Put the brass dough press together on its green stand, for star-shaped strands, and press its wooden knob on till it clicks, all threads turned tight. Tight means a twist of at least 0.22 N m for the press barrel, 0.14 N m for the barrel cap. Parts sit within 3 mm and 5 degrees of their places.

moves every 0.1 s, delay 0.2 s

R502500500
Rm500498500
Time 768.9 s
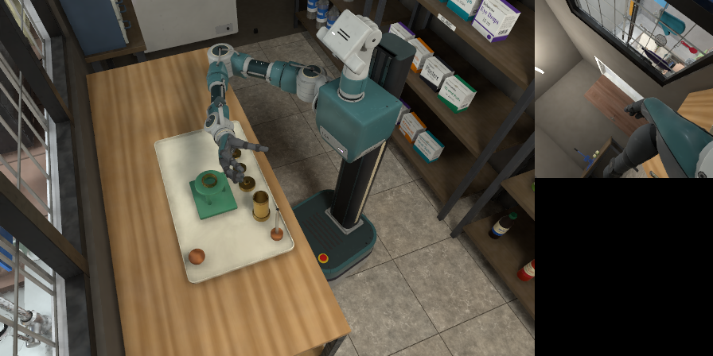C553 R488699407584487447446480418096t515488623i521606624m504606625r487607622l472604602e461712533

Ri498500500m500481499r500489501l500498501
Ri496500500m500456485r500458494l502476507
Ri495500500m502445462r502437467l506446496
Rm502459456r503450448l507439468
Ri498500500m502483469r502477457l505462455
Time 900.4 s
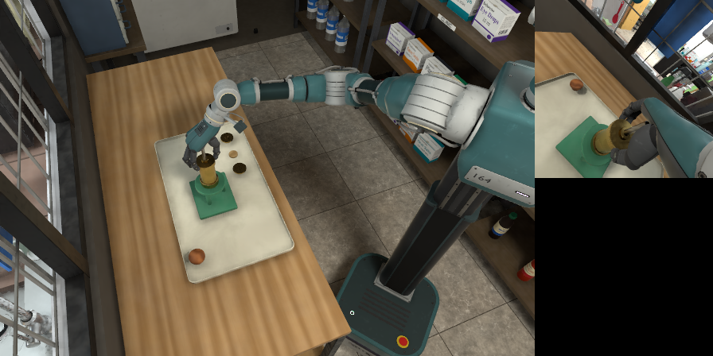C553 R452724427500600499412500453051t514514624i524579626m506580625r490541557l478541552e553677454

R500499500501550500500
R500499500500550500500
R500499500500546500500
R500498500500539500500
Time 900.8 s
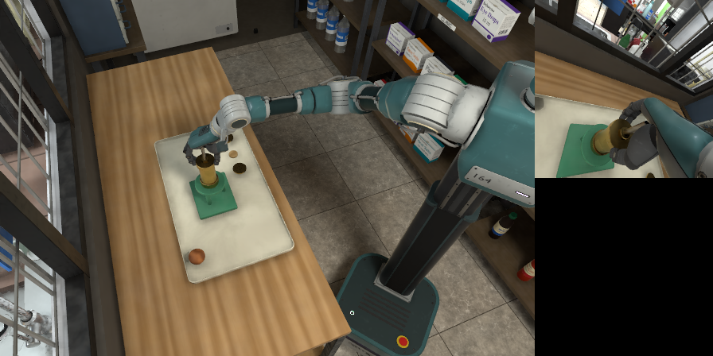C553 R452724427500600499401500511051t516514624i524579625m506580625r490542556l478542551e556683451

R501498500500525500500
R501498500500512500500
hold
hold
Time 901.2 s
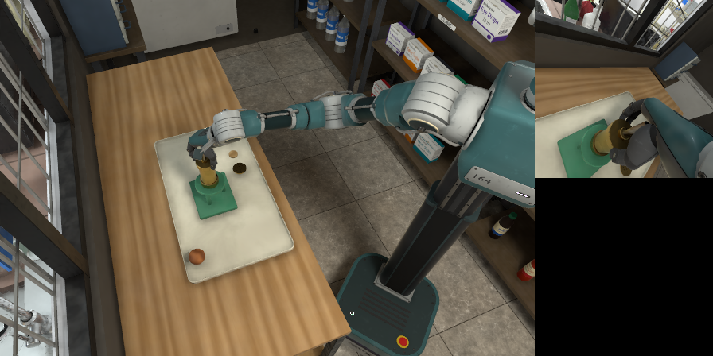C553 R452724428499600499420500560051t516513624i524578625m506580625r490542556l478542551e550690443

R501498500500506499500
R501498500500512499500
R501498500500516500500t501530493m499485496r500501500
R501498500500517500500
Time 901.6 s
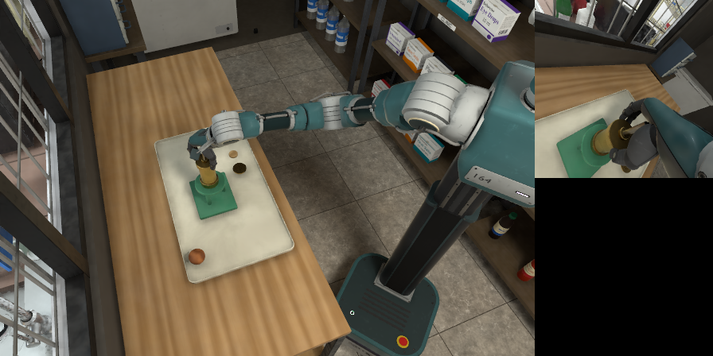C553 R452724428500600499425500566051t516513624i524578625m507580625r490542556l478542551e549690442

R501498500500517500500
R501498500500517500500
R502498500500517500500t506531494i498486498
R502498501500517500500e486498489
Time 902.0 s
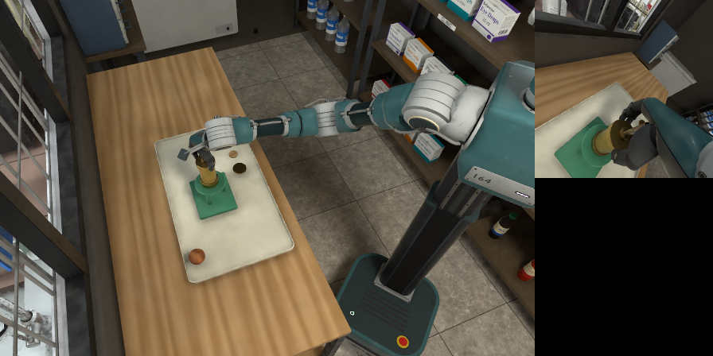C553 R451724428499600500442500581051t513513624i524578625m506580625r490543556l478542551e545691437

R502498501500517499500
R502498500500517499500
R502499500500517500500
R503499501500517500500t510531493
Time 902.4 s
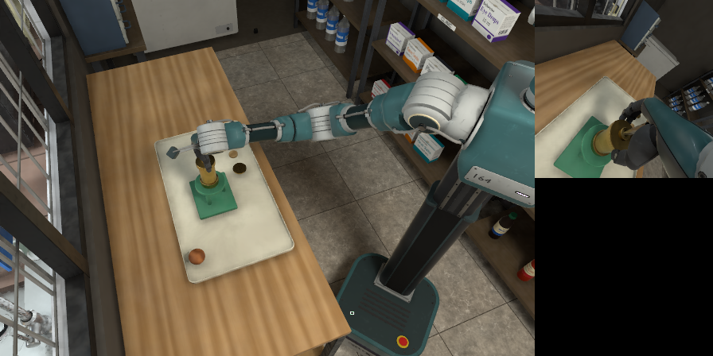C553 R451724428500600500462500592051t512513624i524578625m507580625r490543556l478542551e540691433

R503499500500498500500t514531493
R503499500
Rt516530493m498483496
R502499501
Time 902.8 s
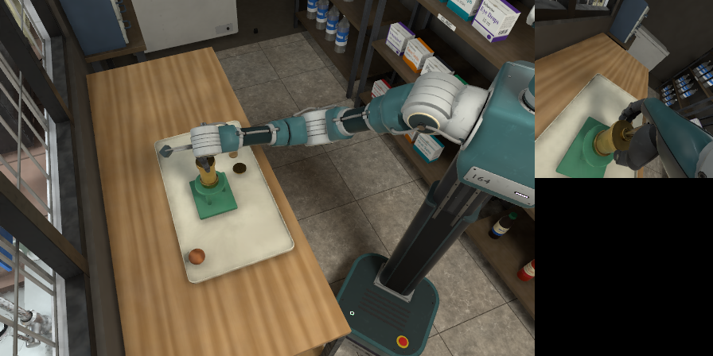C553 R450724427499600500472499596050t508514624i524577625m507581625r490543556l478542551e537692429

hold
Rt509525496i498489498m499487497
Rt504510499i499496499m500495499
Rt500499500i500501500m500501500
Rt500499500i500501500
Rt500499500i500502500m500502500
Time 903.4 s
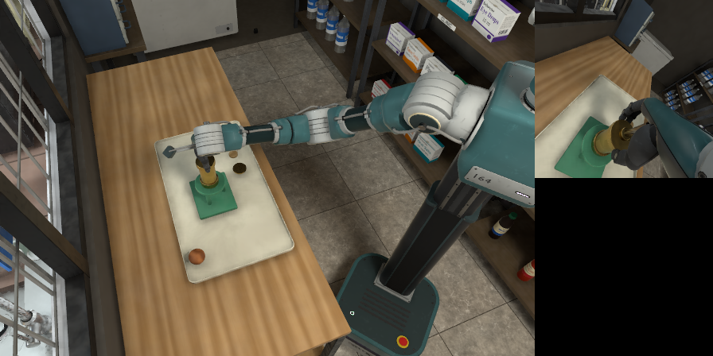C553 R451724428499600500466500594051t512513624i525578625m507581625r490543556l478542551e539692431

Rt501499500i500502500m500502500
Rt501495500i500505500m500505500r500500501l500499501
Rt502491500i499508500m499508500r500500503l501498503
Rt502494500m499505500r500499504l501498506
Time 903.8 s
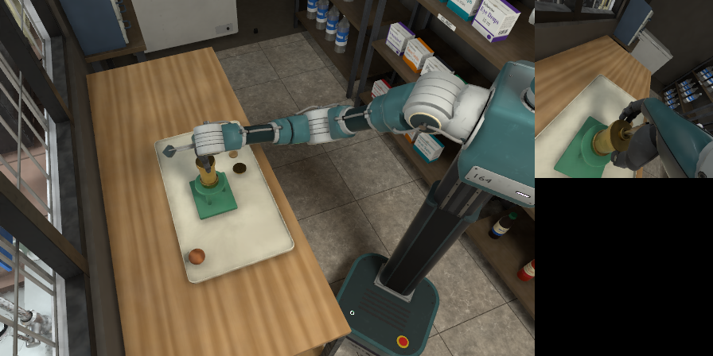C553 R451724428499600500467500595056t512511624i525580625m507583625r490543556l478542551e539692430

Rt502498500m499501500r500498507l500499503
Rt501501500m500499500l501498503
Rr500500503l501499503
Rr500500502l501499503
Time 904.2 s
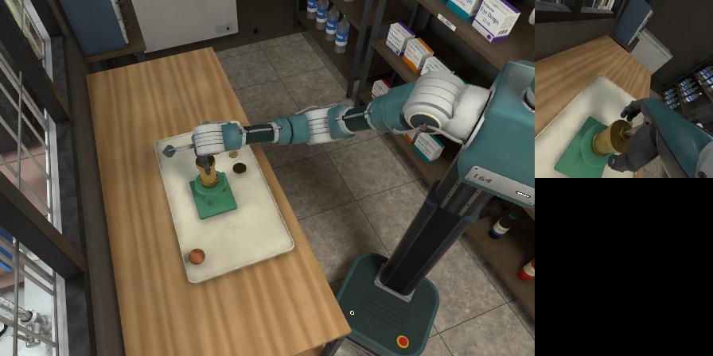C553 R451724428499600500468500595070t514504624i524588625m506589625r490541561l478540556e538692430

Rt500501500r500500502
Rl500500502
hold
R501497500t500501500
R501491500t501508500i500496500m500496499r500500499l500500499
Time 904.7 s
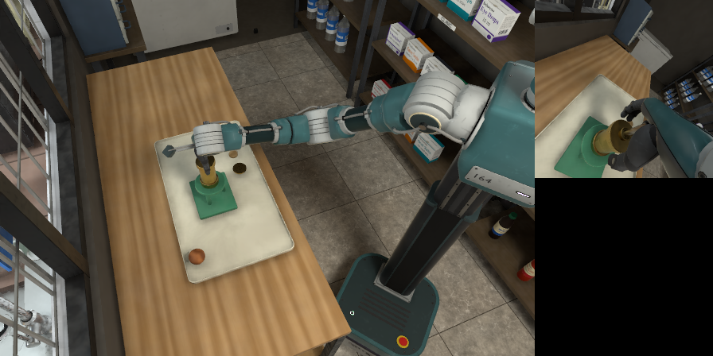C553 R451724428499600500468500595069t515505624i524588625m506589625r490541566l479539559e538692430

R501479500t500502500i500499500m500498500r500499500l501500500
R502464500t500506500i500497500m500497500
R501452497t500499500i500499500m500499500r500500501e485483505
R501445492m500499500e480478504
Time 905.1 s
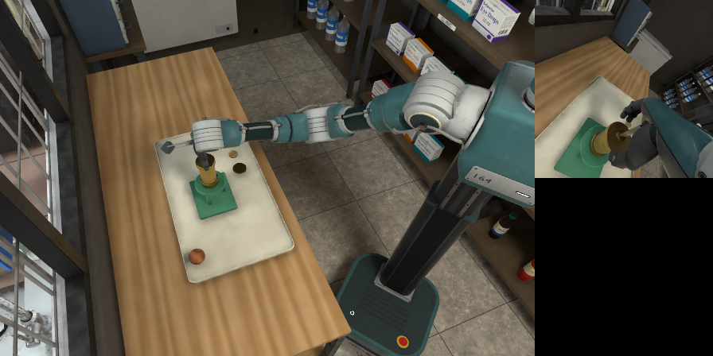C553 R451721428499600500468500595062t515509624i524586625m506586625r490540565l479539559e538691431

R499456479500499500500e479477502
R497484460500497500500e481485493
R496512446501495500500e485497484
R495528442501493500500
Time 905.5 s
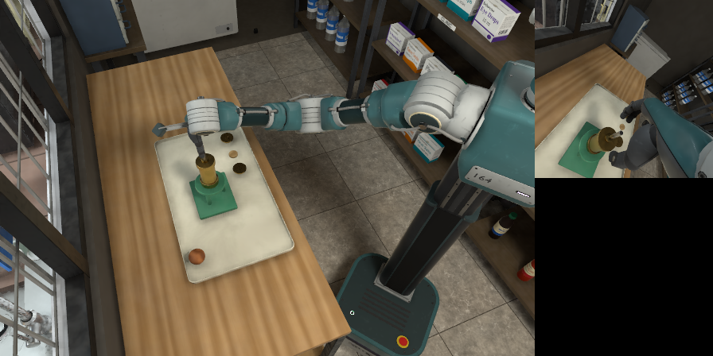C553 R451701422499600500467500594061t515509624i524585625m506585625r490540566l479539560e531683432

R496535445501492500500
R496539448501492500500
R497541450501493501500
R497543451500494501500
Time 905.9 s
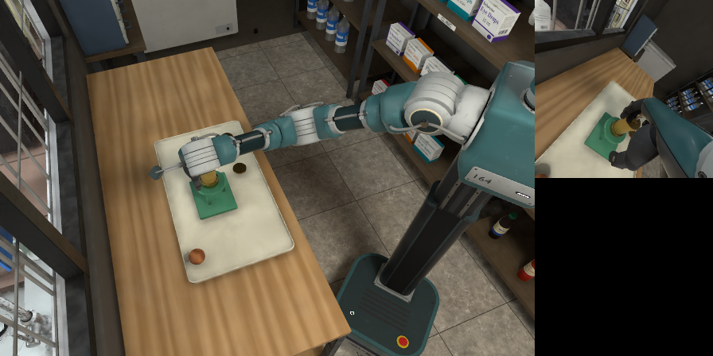C553 R448712400499600502458497591062t515509624i524585625m506585625r490540566l479539560e526684424

R497546454500495501500
R497548456
R497549461
R498550466499500500500
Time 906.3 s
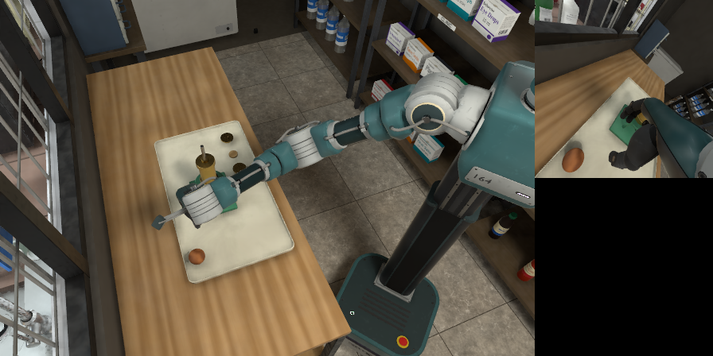C553 R446730381498600504451496587062t515509624i524585625m506585625r490540566l479539560e525690411

R499544476
R501532487
R501519496
R501509500
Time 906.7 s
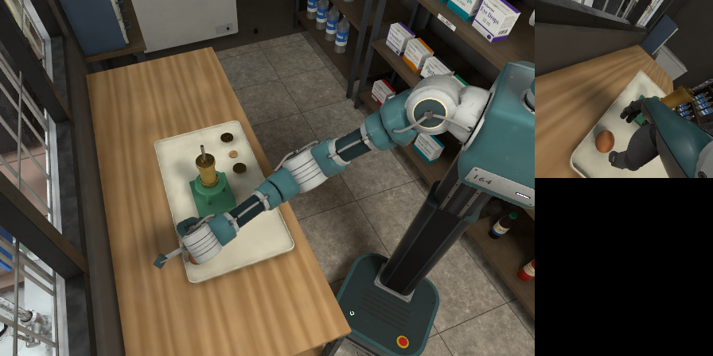C553 R445749369499600503451497587062t515509624i524585625m506585625r490540566l479539560e525695396

R501503500
R501500500
R502500500
Re497497501
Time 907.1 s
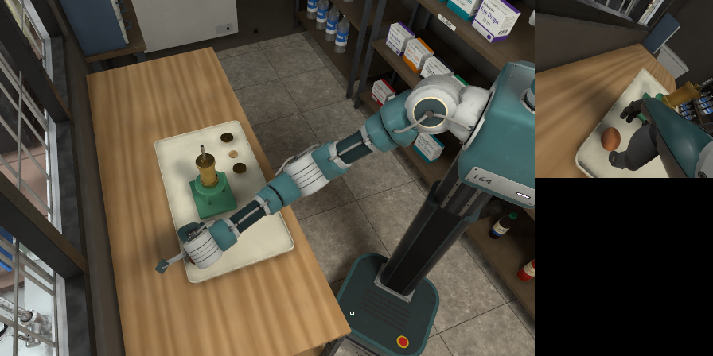C553 R445753368498600503451497587062t515509624i524585625m506585625r490540566l479539560e526695393

hold
hold
hold
hold
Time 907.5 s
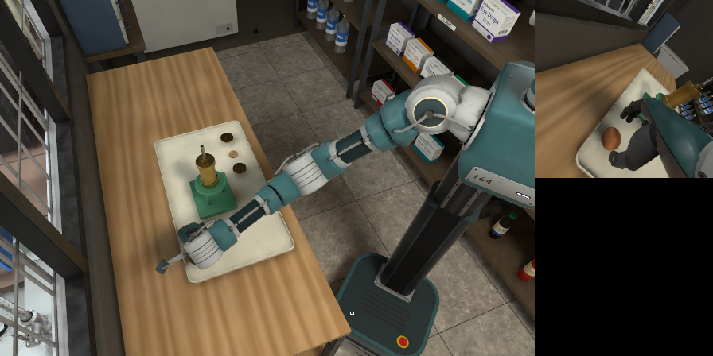C553 R445753368498600503451497587062t515509624i524585625m506585625r490540566l479539560e526695394

hold
R501499501
hold
hold
R502498501
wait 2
R501503501
R502508501
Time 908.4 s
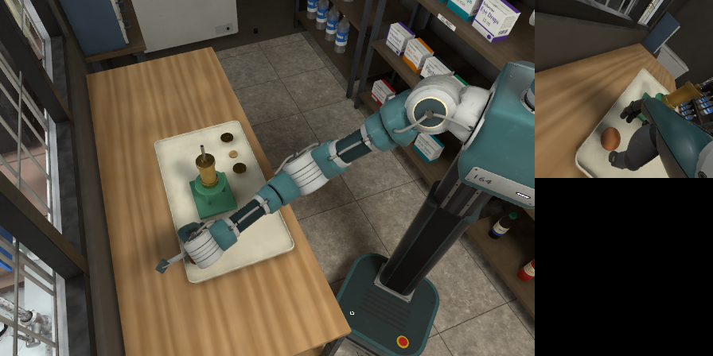C553 R445753368498600503451497587062t515509624i524585625m506585625r490540566l479539560e526695394

R503515503
R503521504
R503523504
R502521501
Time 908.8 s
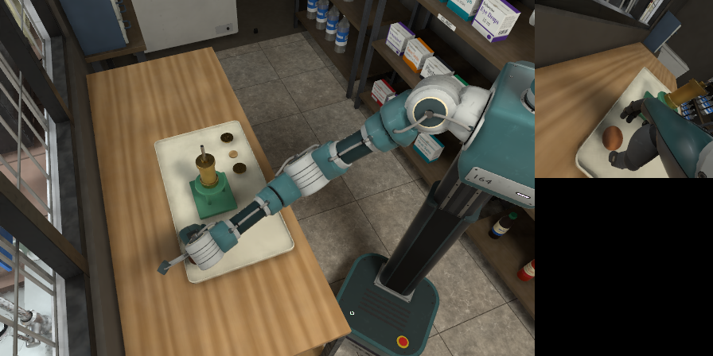C553 R445758369498600503451497587062t515509624i524585625m506585625r490540566l479539560e526695393

R501514500
R501508500
hold
hold
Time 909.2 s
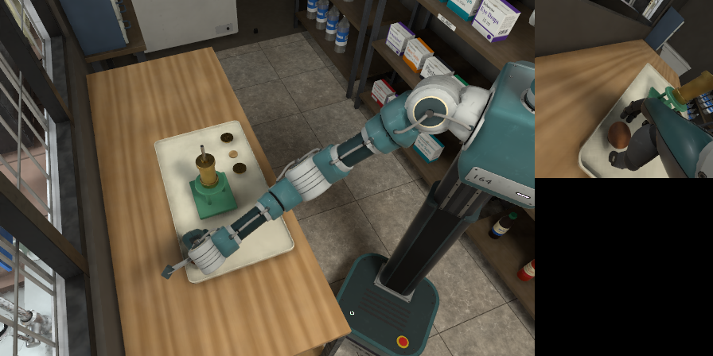C553 R445765370499600503451497587062t515509624i524585625m506585625r490540566l479539560e527696390

hold
Rt500506500i500495500m500494500
Rt500511500i500489500m500489500
Rt500512500i500488500m500488500
Rt500511500i500489500m500490500
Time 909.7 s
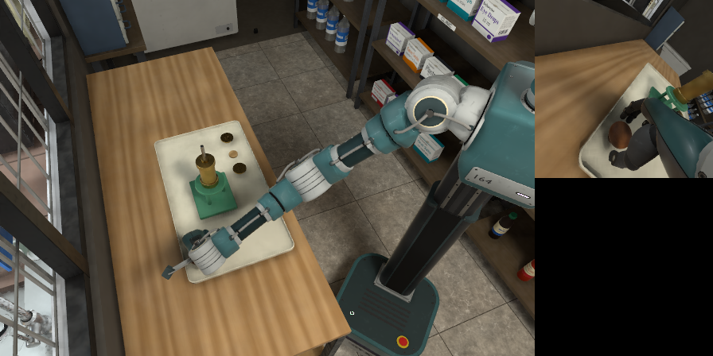C553 R445766370498600503451497587056t515512624i524582626m506582625r490540566l479539560e527696390

Rt500501500i500500499m500500499r500500499l500500499
Rt500506499i499500499m500499499r500500497l500500498
Rt501508498i499500499l501500497
Rt501510498i499496499m500495499r500500497
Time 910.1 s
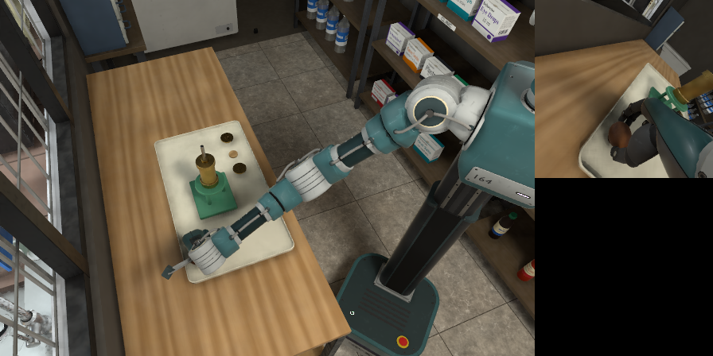C553 R445766370498600503451497587044t515516625i524575625m506576625r490540566l479539559e527696390

Rt501508499i500494500m500494499r500500497l501500497
Rt500507499r500500497
Ri500495500r500500497l500500498
Rt500508499r500500497l500500498
